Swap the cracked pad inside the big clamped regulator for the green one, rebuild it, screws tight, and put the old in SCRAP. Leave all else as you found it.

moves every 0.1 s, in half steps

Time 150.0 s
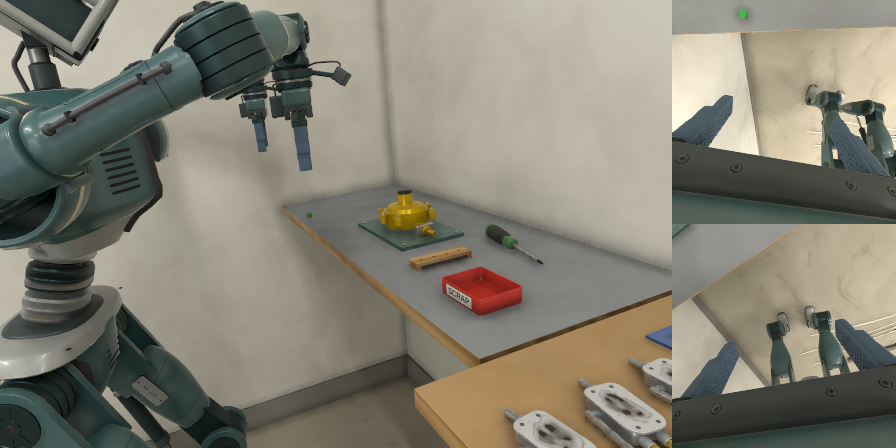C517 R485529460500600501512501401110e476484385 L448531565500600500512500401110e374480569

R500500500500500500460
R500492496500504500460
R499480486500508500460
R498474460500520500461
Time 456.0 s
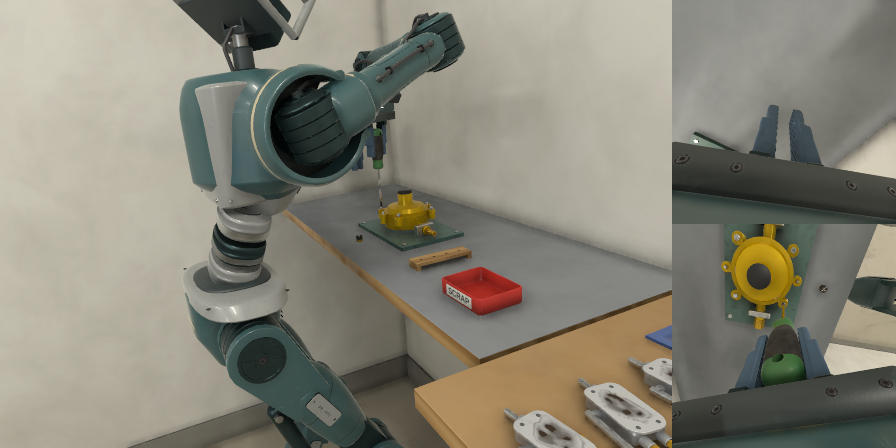C517 R523542545498600500423499436032e550483474 L511561615500600500572500570014e436509606

R498502501500614500500e489472496
R498502501500614500500
R498502501502614499500
R498502501502616499500
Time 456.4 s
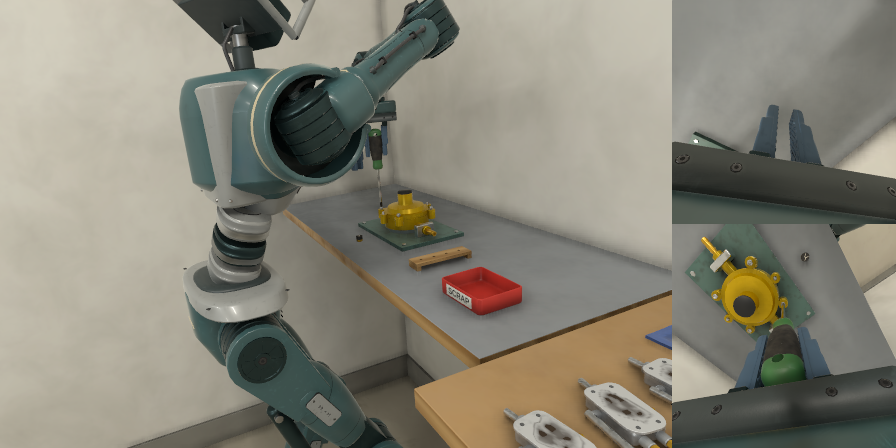C517 R523542545500600502401499516032e547477474 L511561615500600500572500570014e436509606

R501502502502614499500
R501502502502614499500
R501502502502614499500e477470500
R501502502502614499500
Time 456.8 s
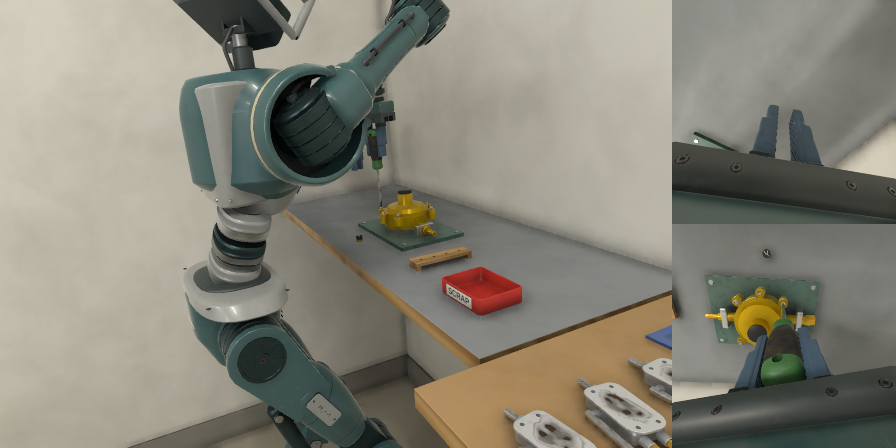C517 R523542545501600501447499585032e543471474 L511561615500600500572500570014e436509606

R501502502502614499500
R501502502502616499500
R501500502502608499500
R500494503502566499500
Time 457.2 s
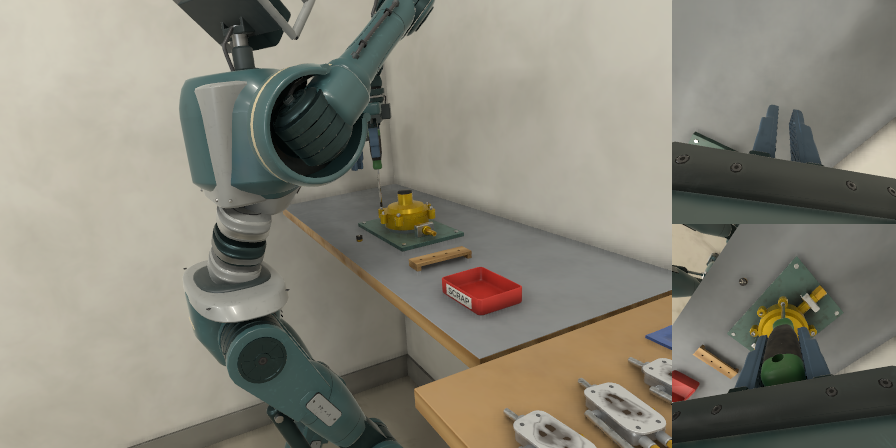C517 R523542545502600500517499599032e537466474 L511561615500600500572500570014e436509606

R500488503502516499500
R501488502502456499500
R502494499500410500500e521514494
R500500500498390501500
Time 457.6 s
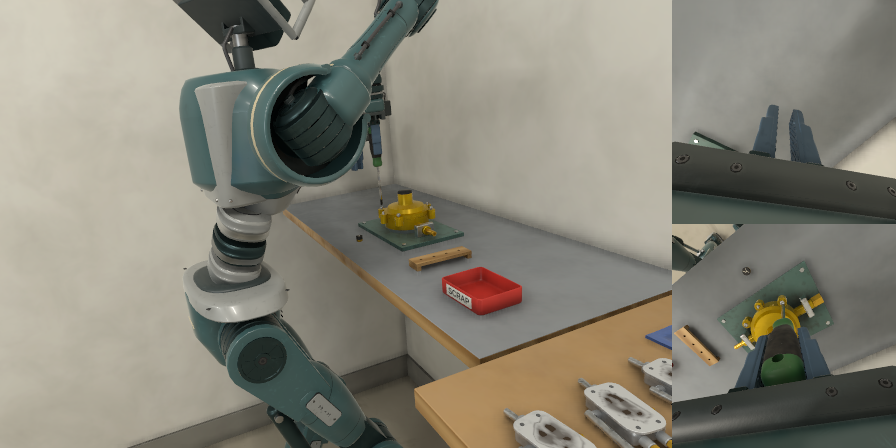C517 R523540545502600501483499599032e538466474 L511561615500600500572500570014e436509606

R498500501498386501500
R498500501500386500500
R500500500501386502500
R499500498500386500500
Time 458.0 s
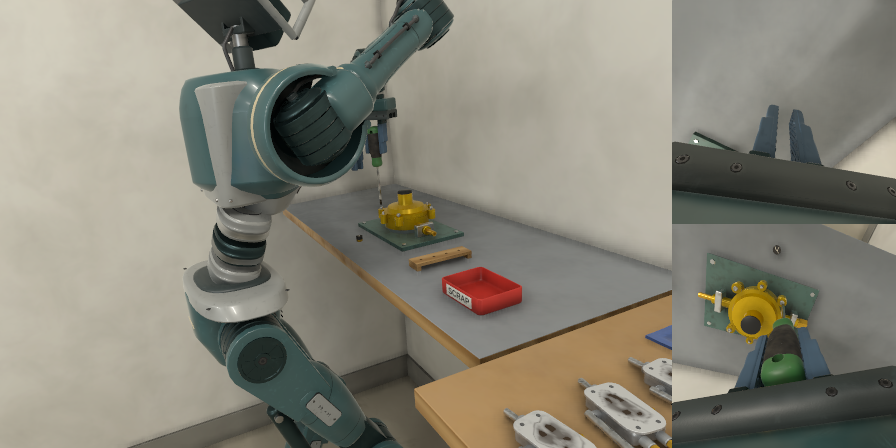C517 R523540546500600502420499561032e544473473 L511561615500600500572500570014e436509606

R499500498500386500500
R500500500498384501500
R500500500498384501500e511524504
R500500500500386500500
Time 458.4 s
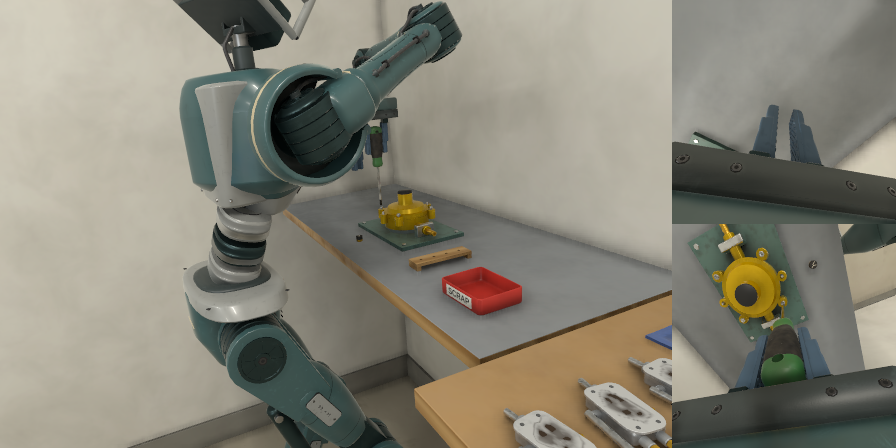C517 R523540545498600501405499469032e548479474 L511561615500600500572500570014e436509606

R499500498500386500500
R500500500500386500500
R500500500498388501500
R499500498498384501500
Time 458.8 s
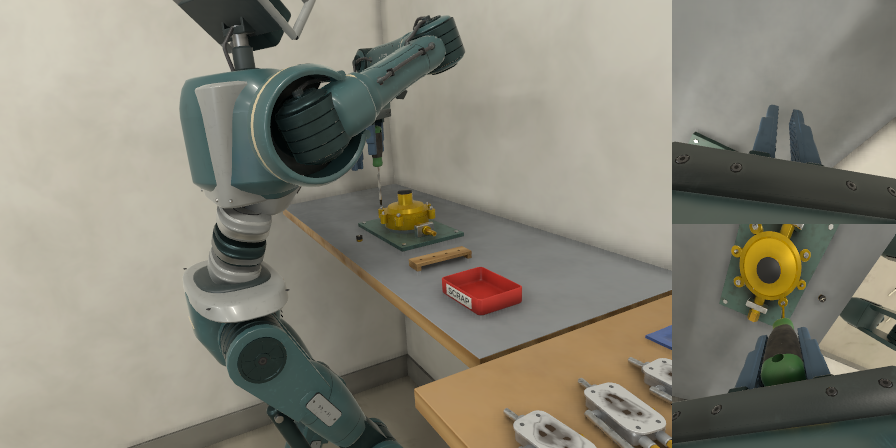C517 R523540545498600499461498408032e550484475 L511561615500600500572500570014e436509606

R500500500500384500500
R502498499500386500500
R500500500498386501500e499510506
R500500500498384501500
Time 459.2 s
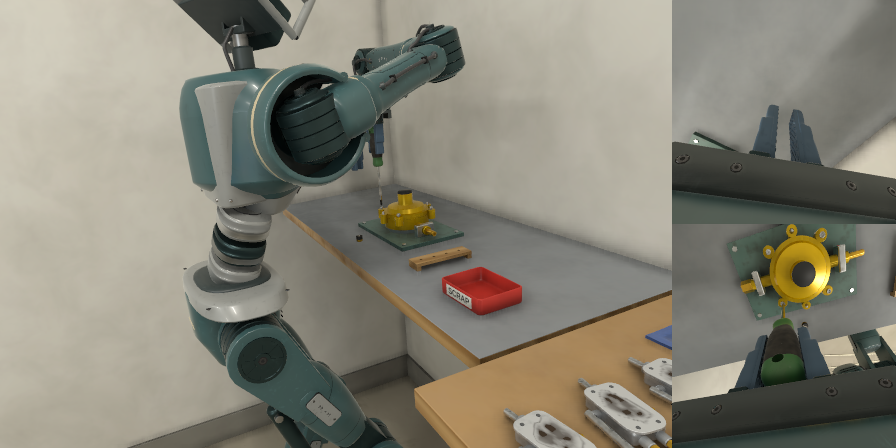C517 R523540545499600498534499406032e550488476 L511561615500600500572500570014e436509606

R500500500500386500500
R500500500500386500500
R502500499498394501500
R500508500500434500500
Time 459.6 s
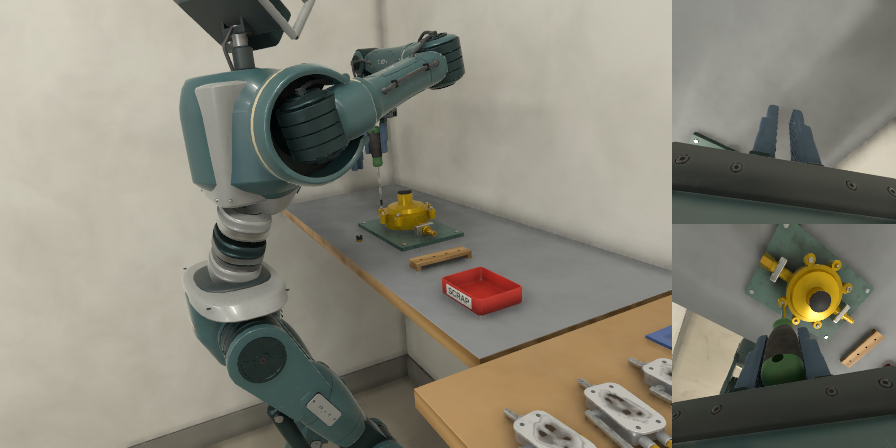C517 R523540545500600498595499468032e551491477 L511561615500600500572500570014e436509606

R500514500500476500500
R500510500
hold
hold
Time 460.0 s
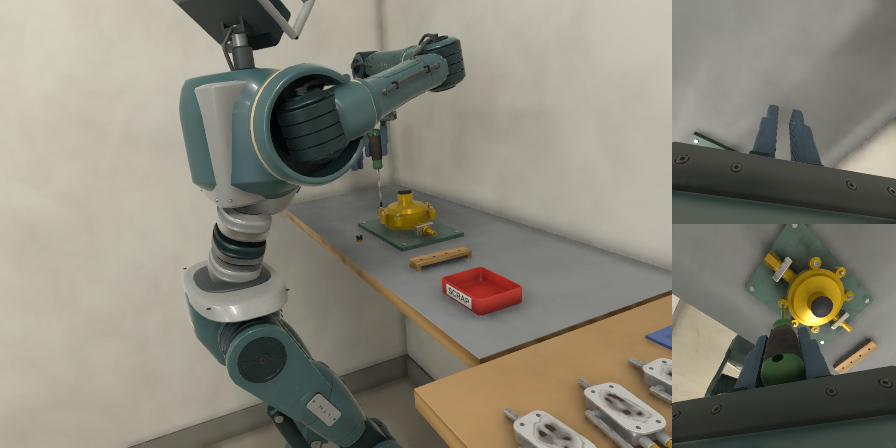C517 R523542545500600498596499473032e551492477 L511561615500600500572500570014e436509606

R500504500500548497500
R500504500500596497500
R500504500502614499500
R502504499500616500500
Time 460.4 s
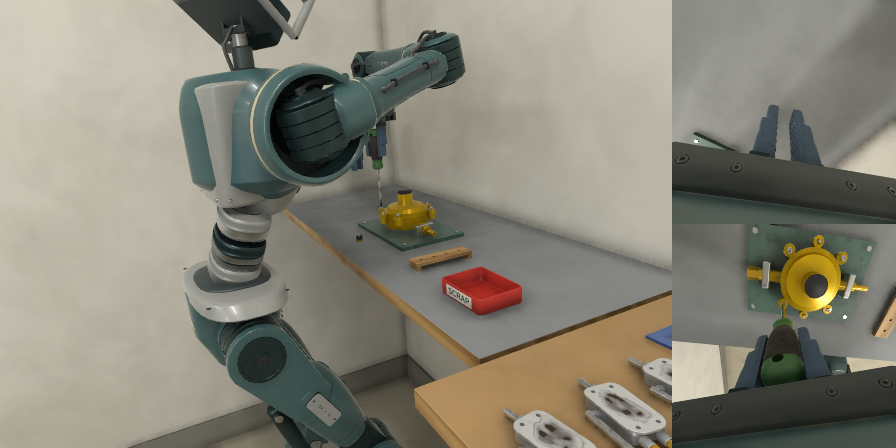C517 R523542545500600498559499420032e551491476 L511561615500600500572500570014e436509606

R500504500500616500500e496482495
R500504500500616500500
R500504500500616500500
R500504500500616500500
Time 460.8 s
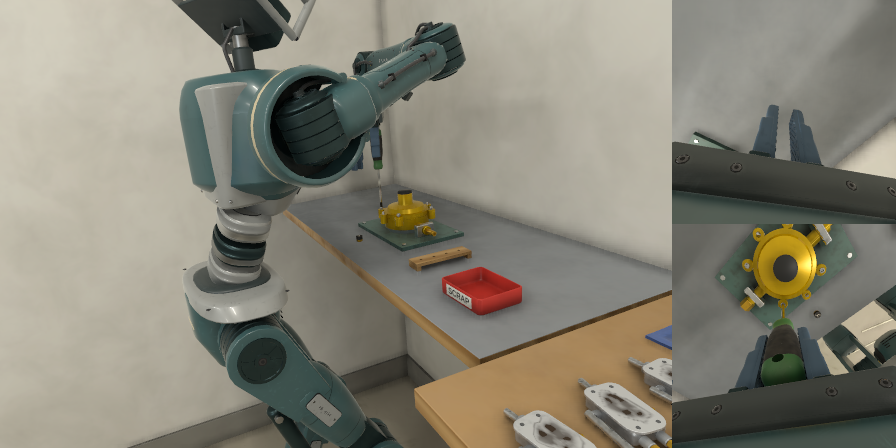C517 R523542545498600499478499402032e550487475 L511561615500600500572500570014e436510606

R498504501500616500500
R498504501502618499500
R498504501502616499500
R501504502502616499500e492474496
